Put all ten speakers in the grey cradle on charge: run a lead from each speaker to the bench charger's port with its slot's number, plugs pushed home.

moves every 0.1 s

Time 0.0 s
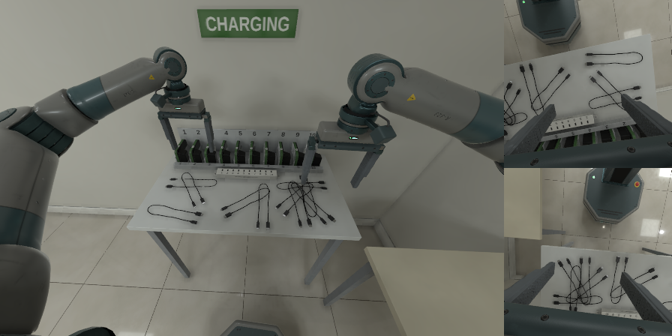C541 R552589334500600500400500510128e629545308 L444591378500600500400500510128e380547328 E506541

R500499499 L500499499
R500497499 L500497499
R500493499e499495501 L500493499e502494501
R500486499e500488501 L501486498e502487501
R500478498e500480500 L501478498e502479502
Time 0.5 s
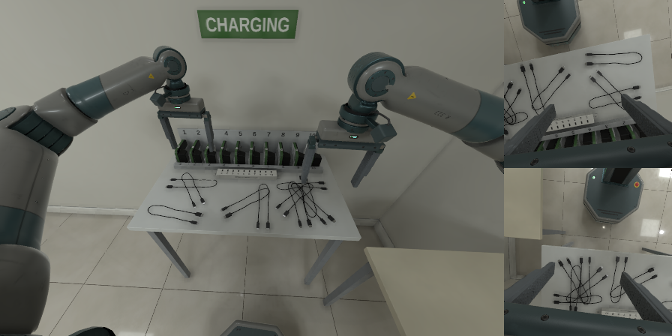C541 R552588334500600500400500510128e629545308 L444590378500600500400500510128e380547327 E506541

R500472498e499475501 L500471498e503475502
R501468498e499473501 L500467499e503473502
R501468499e499472501 L500467499e503472502
R500468499e499472501 L500469499e503472502
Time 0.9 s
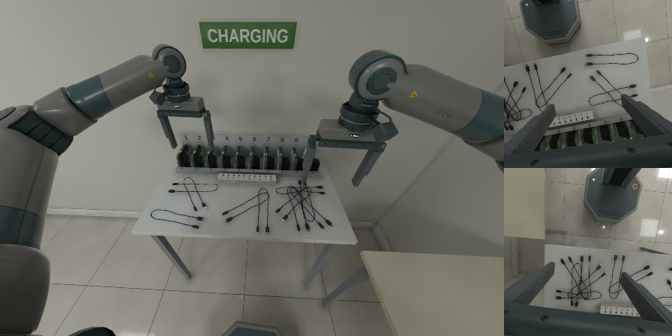C541 R552587334500600500400500510128e629545308 L444589378500600500400500510128e380547328 E506541

R500471499e499473501 L500471499e502473501
R500474499e499475501 L500474499e502475501
R500475498e499477501 L500474498e502476501
R500476498e499478501 L500476498e502477502
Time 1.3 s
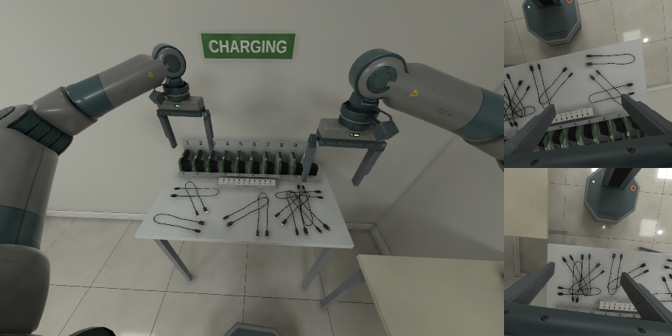C541 R552587334500600500400500510128e629544308 L444589378500600500400500510128e380546328 E506541

R500474498e499476501 L501474498e502476502
R500473499e499475501 L501473499e502474502
R500472499e499474501 L501471499e502473502
R500471499e499474501 L500471499e502473501
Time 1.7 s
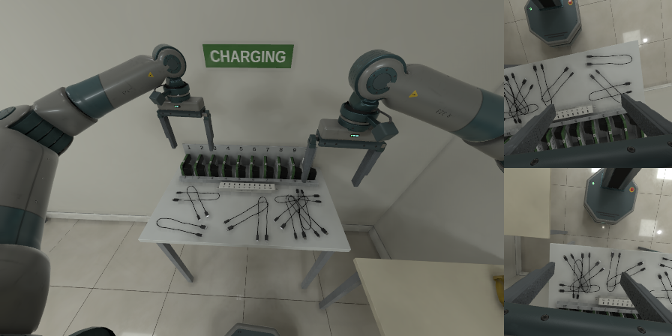C541 R552587334500600500400500510128e629545308 L444589377500600500400500510128e380547328 E506541

R500474498e499476501 L500474498e502476501
R500477498e500478500 L500477498e502478502
R500482498e500481500 L500482498e501481502
R500489499 L500489499e501487501
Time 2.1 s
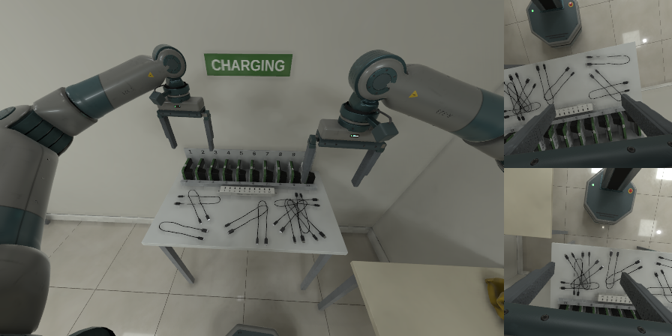C541 R552587334500600500400500510128e629544308 L444589377500600500400500510128e380546328 E506541

L500495499
hold
hold
B501500500
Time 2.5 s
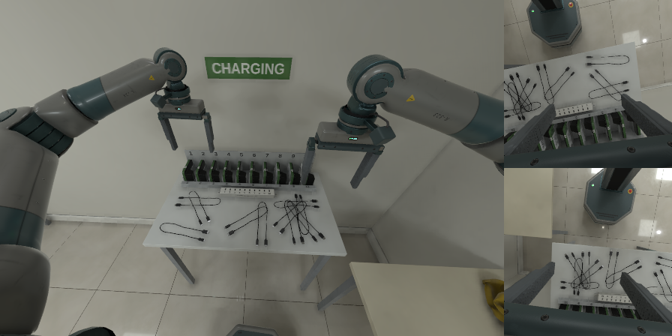C541 R552589334500600500400500510128e629546308 L444591377500600500400500510128e380548327 E506541

B506503501
B513506502
B521510503
B529514504
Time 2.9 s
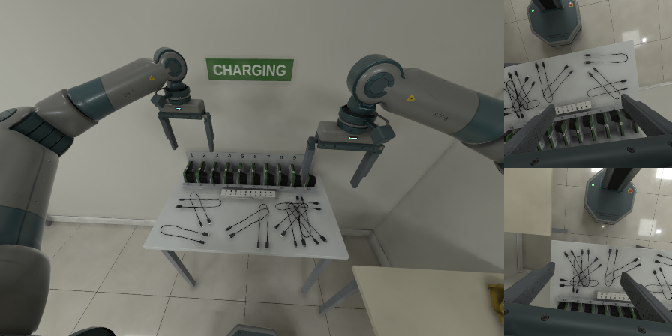C541 R552589335500600500400500510128e628546310 L444590378500600500400500510128e379548329 E506541

B537518505
B542520506
B545522507
R500498497 B547523507
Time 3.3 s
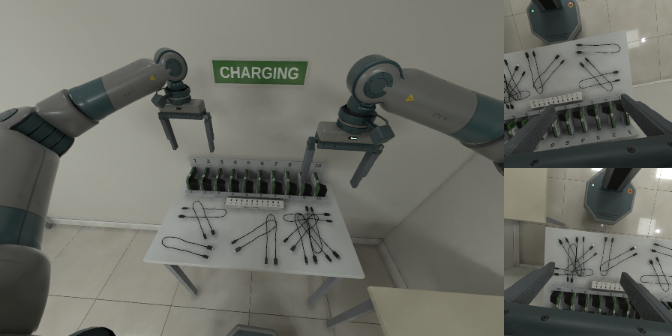C541 R552589334500600500400500510128e628546308 L444591378500600500400500510128e380548327 E506541

B549523507
B548523507
B546522507
B543520507
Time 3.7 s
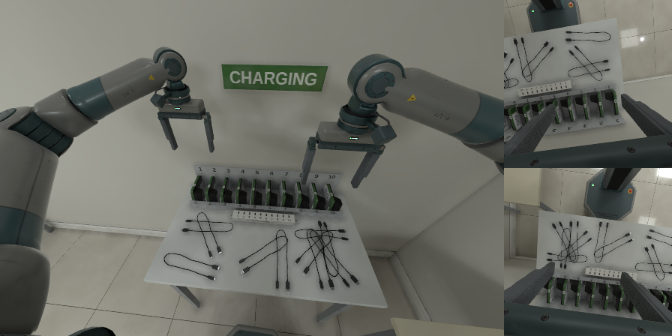C541 R552589334500600500400500510128e629545307 L444591377500600500400500510128e380547327 E506541

B539518506
B532515505
B525512504
B517508503
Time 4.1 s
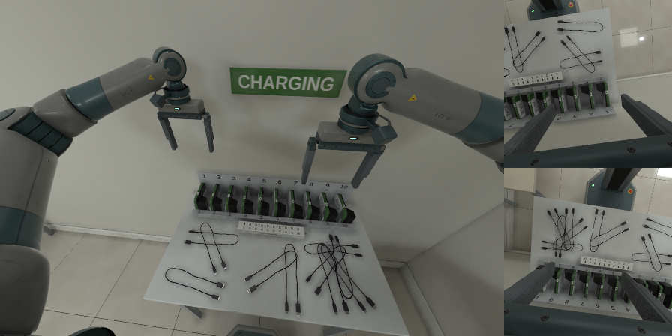C542 R552589333500600499400500510128e629545306 L444591377500600499400500510128e380547326 E506541

B508504501
hold
hold
hold
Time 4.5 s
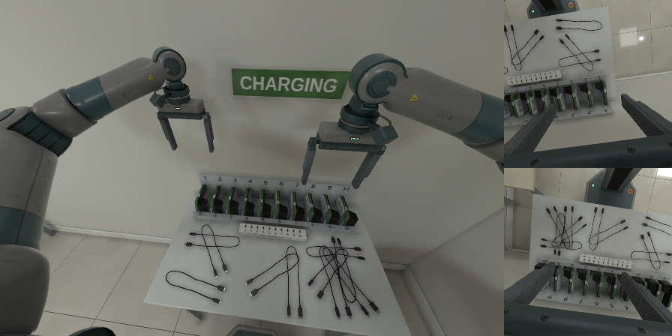C541 R552588333500600500400500510128e629545307 L444591377500600500400500510128e380547327 E506541

hold
hold
hold
hold
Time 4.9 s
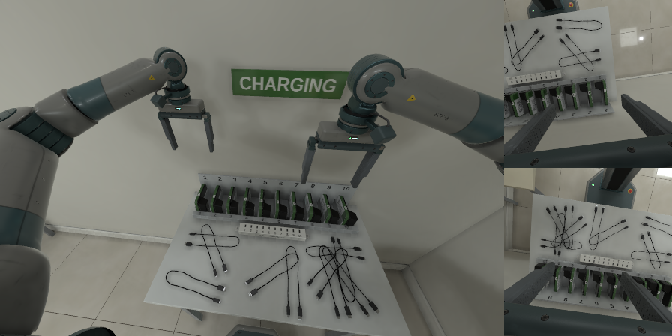C541 R552589334500600500400500510128e629546308 L444591378500600500400500510128e380548327 E506541

hold
hold
E496510
E487531
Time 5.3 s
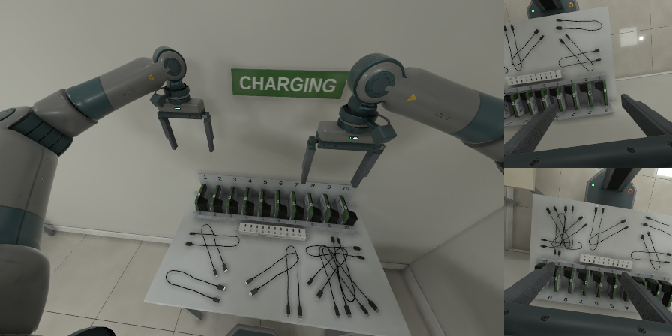C541 R552588334500600500400500510128e629545308 L444591377500600500400500510128e379547327 E506541

E478552
L500500499 E475559
E481544
hold
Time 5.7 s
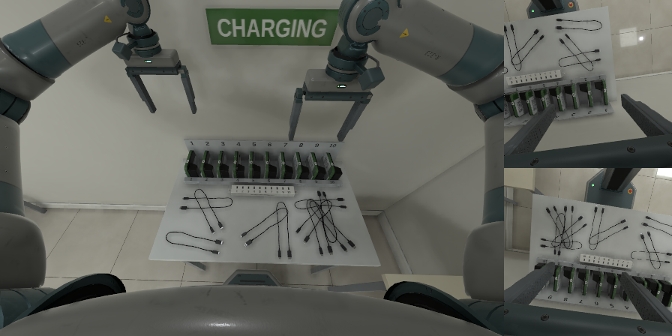C554 R542584341500600500400500500128e621541323 L430587374500600500400500500128e370543318 E501554

hold
hold
hold
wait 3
L501499498
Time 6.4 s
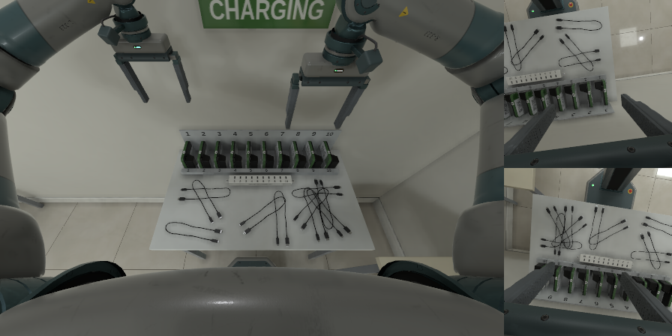C556 R540584343500600500400500498128e619541325 L428586373500600500400500498128e369543316 E500556

L504501497499499498500
L507504496499498496500
L511507493498497493500
L515509491497495490500
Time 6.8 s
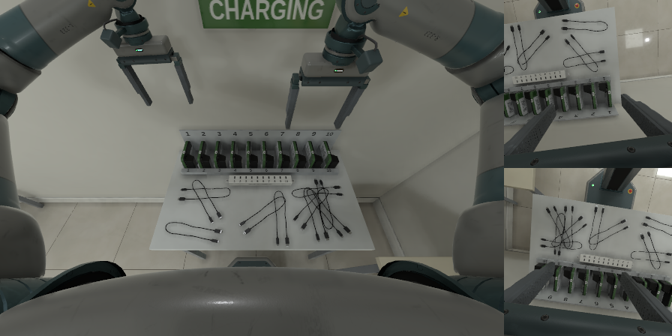C556 R540584343500600500400500498128e619541325 L430588372505600498400505496128e369544316 E500556

L519511488495494487500
L523512486494492485500e494514495
L528512483492490482500e491515493
L531510481491488480500
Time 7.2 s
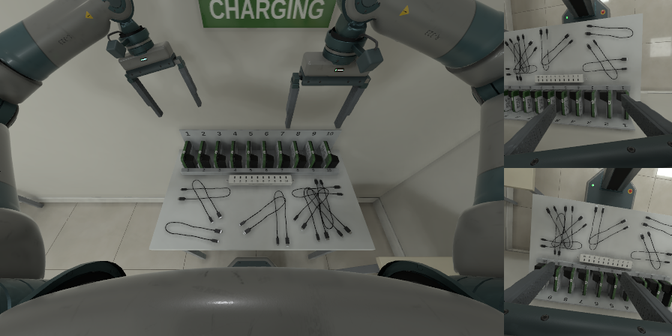C556 R540583343500600500400500498128e619540325 L437591368521597493403520487128e366548314 E500556

L534507479489486478500
L536504478486484475500
L537499478483481473500
L536493479480479472500e485527481
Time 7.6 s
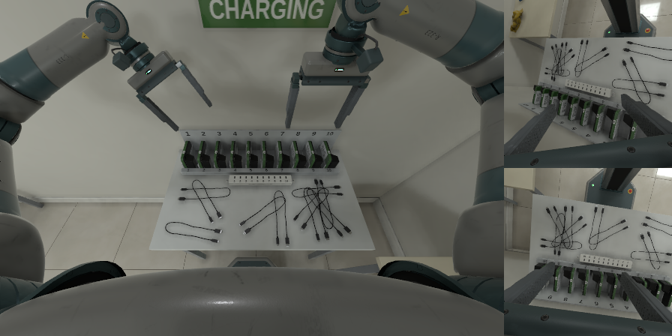C556 R540583343500600500400500498128e619540325 L451593361553583485420545461128e361557309 E500556

L535486481478476471500e484525479
L532479484474474470500
L527473489471472469500
L520467496467471469500
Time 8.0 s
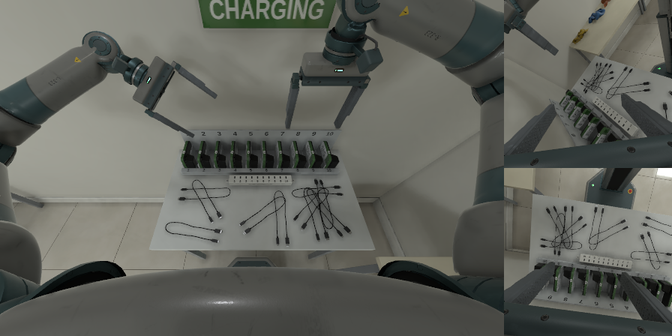C556 R540584343500600500400500498128e619541325 L462587356583554486455550426128e355565301 E500556

L511463504463470468500
L501462512459469468500
L490463520456468468500
L479467528453467467500
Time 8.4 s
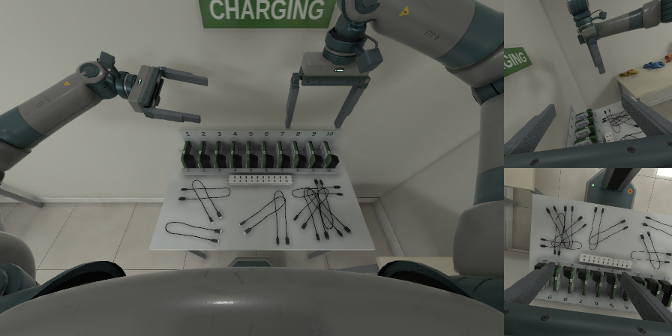C556 R540583343500600500400500498128e619541325 L462574361599516504502514401128e349573289 E500556

L468473535451467467500
L456483541448467467500
L445495544446468467500
R501500499 L436510544445468466500
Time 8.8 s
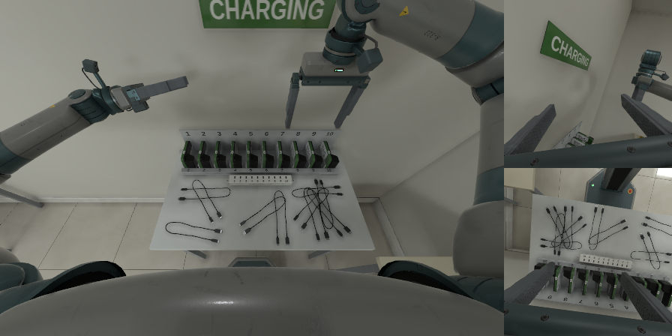C556 R540583343500600500400500498128e619541326 L446569375591491541531448421128e343576275 E500556

L430525540444467466500
L425541534443467467500
L422555525443466467500
L421568513443466468500
